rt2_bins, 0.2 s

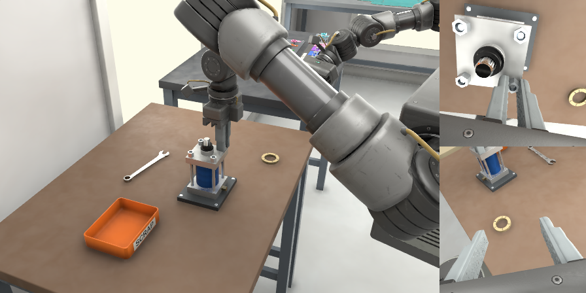R 512 -226 156, 22 84 -50, 97 -26 0, 66. L 529 94 130, 0 0 -100, 18 -98 0, 12. Base. Camera -3 776 658, 53 -67 -53, -78 -62 0

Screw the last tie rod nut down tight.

0 128 128 128 128 128 128 102 128 128 128 128 129 46 255 128 128 128
